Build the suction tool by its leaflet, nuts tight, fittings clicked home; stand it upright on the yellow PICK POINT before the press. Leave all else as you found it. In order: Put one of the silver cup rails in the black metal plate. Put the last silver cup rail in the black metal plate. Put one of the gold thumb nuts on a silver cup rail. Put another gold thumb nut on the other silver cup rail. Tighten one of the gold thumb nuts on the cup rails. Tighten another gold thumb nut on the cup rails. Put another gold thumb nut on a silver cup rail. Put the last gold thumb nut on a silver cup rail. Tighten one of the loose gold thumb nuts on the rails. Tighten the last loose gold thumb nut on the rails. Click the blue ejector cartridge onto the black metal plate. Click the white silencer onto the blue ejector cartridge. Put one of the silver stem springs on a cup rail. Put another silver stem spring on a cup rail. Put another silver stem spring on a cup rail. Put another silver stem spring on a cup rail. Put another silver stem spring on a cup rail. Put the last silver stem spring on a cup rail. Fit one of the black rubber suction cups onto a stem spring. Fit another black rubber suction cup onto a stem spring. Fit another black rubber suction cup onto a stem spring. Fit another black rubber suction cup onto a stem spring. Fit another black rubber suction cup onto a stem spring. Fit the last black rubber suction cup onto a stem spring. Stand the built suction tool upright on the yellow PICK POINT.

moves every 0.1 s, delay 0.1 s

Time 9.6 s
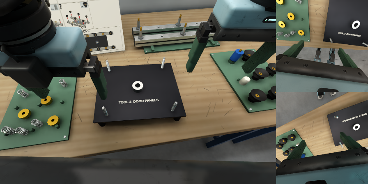C557 R540547296501600499400501503110e613505273 L467551284500600500600500497110e391512286 E501557

hold
R500497500e499510506 L500497500e501504503
R500489499e496522515 L500489500e504504505
R500481500e492523518 L500481500501500500500e505499505
R500477500501500500500e489518516 L500477500e506494504
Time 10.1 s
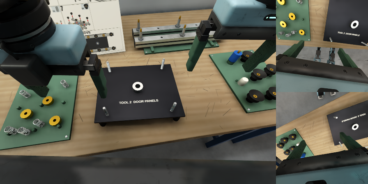C558 R540546297500600500400500502110e613512277 L467551285500600500600500497110e392516288 E501557

R500478500e488512513 L500478500e505492503
R500483500500500499500e491502507 L500482500e504493502
R500491501499500499500e496497502 L500490500499500500500e504499502
L500498500e503504502
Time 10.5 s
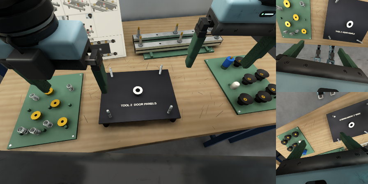C557 R540547300501600500400501502110e609526285 L467551288500600501600500497110e394523292 E501557

R500500500 Le503505502
hold
hold
hold
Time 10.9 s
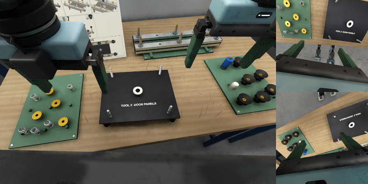C558 R540547300501600500400501502110e608526285 L467551288500600500600500497110e394524293 E501557

B503499505
B510495519
B519490537
B525487548
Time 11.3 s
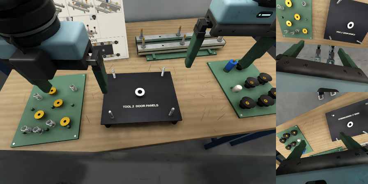C557 R541547300501600500400501502110e609526286 L467551288500600501600500497110e395524294 E501557

B525488547
B519491536
B509496518
hold
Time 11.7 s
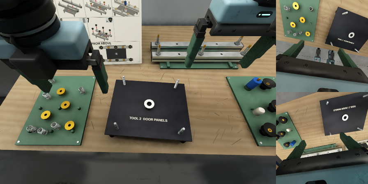C558 R540547300501600499400501502110e608526284 L467551288500600500600500497110e394524292 E501557

hold
R500500499
hold
hold
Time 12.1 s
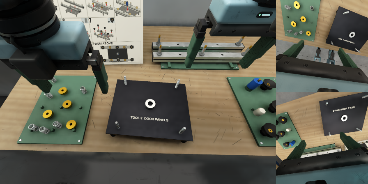C557 R540547300501600500400501502110e608526285 L467551288500600500600500497110e394524293 E501557

hold
hold
E499495
E497482
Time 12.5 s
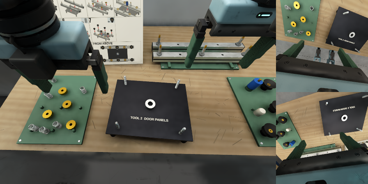C557 R540547300501600500400501502110e608526285 L467551288500600500600500497110e394524293 E501557

E495470
E495469
hold
hold
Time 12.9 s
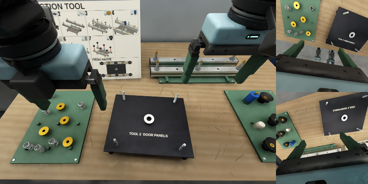C551 R539549299501600500400501500110e607528285 L466553285500600500600500499110e393526289 E500551

hold
hold
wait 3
R503500508500504500460e503494497 L493500502500496500460e489493493
R506500518500508500460e506488495 L484500505500492500460e479488485
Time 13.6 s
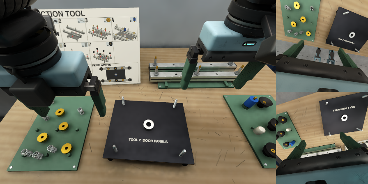C550 R539550299501600500400501500110e607529285 L466554285500600500600500499110e393527288 E500550

R508500527500512500460e507484493 L475500508500488500460e472486477
R510500533500515500465e505483493 L470500509500485500460e468486472
R512500538501517500500e503481493 L467499511500483500470e469490471
R513500539501518500500e500480495 L466499511500482500500e472497472
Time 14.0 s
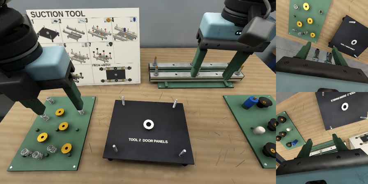C550 R542550309501600499401501517058e609523283 L456554288500600500599500516061e382521279 E500550

R513499539500518501500e496480497 L465500511500482500500
R513499540500517501500e494487500 L464500511500482500500
R513500540501517500500e490494505 L465500512500483500500
R512500540501518500500e487498508 L465500512500483500500
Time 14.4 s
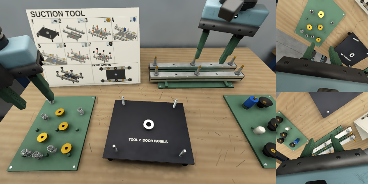C550 R548549328500600499411501545052e607515282 L439553293500600500590500545046e369522265 E500550

R512500540501518500500 L462501512500482501500
R512501539501518500500 L459501513500482501500
R512501538501518499500 L460502513501482501500
R512503537500517499500 L461504512500482501500
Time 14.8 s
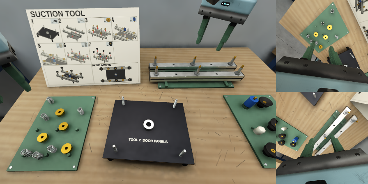C550 R553549343500600499424500565052e601515286 L425554298500600500577500564046e364525258 E500550

R511505535500517500500 L466507511500483500500
R509509532501518500500 L470509510501483500500
R508512529501518500500 L476511508501482501500
R507515525501518500500 L481512506500482501500
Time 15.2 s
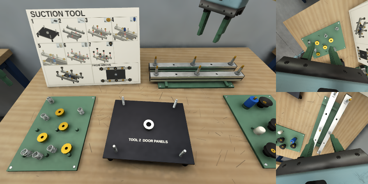C550 R558551358500600499444501583052e591515291 L409556303500600500557500582046e359528250 E500550

R506519522501518500500 L487514504500483500500
R506523519500517500500 L492514502500485500500
R505526516500517500500 L495512501500489500500
R503528512500517500500 L498508501500493500500
